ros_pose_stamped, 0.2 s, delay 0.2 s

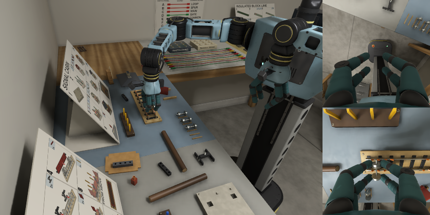R 510 -294 55, 0 0 -100, -32 -95 0, 15, tips 19 -15 131, 19 16 131, -19 16 131, -19 -16 130. L 317 68 211, -1 0 -100, 0 -100 0, 26, tips 19 21 130, 19 -22 130, -19 -22 130, -19 22 130. Base. Camera 964 313 588, -53 -62 -58, -78 62 4
right_pose: {position: {x: 0.5098, y: -0.2937, z: 0.0547}, orientation: {x: 0.987, y: -0.163, z: 0.000, w: 0.001}}
right_gripper: {position: 0.0154}
right_thumb: {thumb_x: 0.0190, thumb_y: -0.0152, thumb_z: 0.1305}
right_index: {index_x: 0.0186, index_y: 0.0165, index_z: 0.1307}
right_middle: {middle_x: -0.0186, middle_y: 0.0162, middle_z: 0.1306}
right_ring: {ring_x: -0.0186, ring_y: -0.0157, ring_z: 0.1305}
left_pose: {position: {x: 0.3174, y: 0.0678, z: 0.2107}, orientation: {x: -1.000, y: 0.000, z: 0.003, w: 0.001}}
left_gripper: {position: 0.0263}
left_thumb: {thumb_x: 0.0186, thumb_y: 0.0207, thumb_z: 0.1305}
left_index: {index_x: 0.0186, index_y: -0.0217, index_z: 0.1304}
left_middle: {middle_x: -0.0186, middle_y: -0.0217, middle_z: 0.1304}
left_ring: {ring_x: -0.0186, ring_y: 0.0217, ring_z: 0.1304}
base: {forward: 0.0000, left: 0.0000, turn_left: 0.000}

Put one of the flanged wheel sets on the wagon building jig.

right_pose: {position: {x: 0.5103, y: -0.2951, z: 0.0527}, orientation: {x: 0.987, y: -0.163, z: -0.001, w: 0.001}}
right_gripper: {position: 0.0005}
right_thumb: {thumb_x: 0.0180, thumb_y: -0.0102, thumb_z: 0.1295}
right_index: {index_x: 0.0186, index_y: 0.0075, index_z: 0.1277}
right_middle: {middle_x: -0.0186, middle_y: 0.0082, middle_z: 0.1286}
right_ring: {ring_x: -0.0186, ring_y: -0.0077, ring_z: 0.1285}
left_pose: {position: {x: 0.3173, y: 0.0681, z: 0.2107}, orientation: {x: -1.000, y: 0.000, z: 0.003, w: 0.001}}
left_gripper: {position: 0.0296}
left_thumb: {thumb_x: 0.0186, thumb_y: 0.0226, thumb_z: 0.1311}
left_index: {index_x: 0.0186, index_y: -0.0233, index_z: 0.1313}
left_middle: {middle_x: -0.0186, middle_y: -0.0233, middle_z: 0.1313}
left_ring: {ring_x: -0.0186, ring_y: 0.0233, ring_z: 0.1313}
base: {forward: -0.0001, left: 0.0000, turn_left: 0.000}
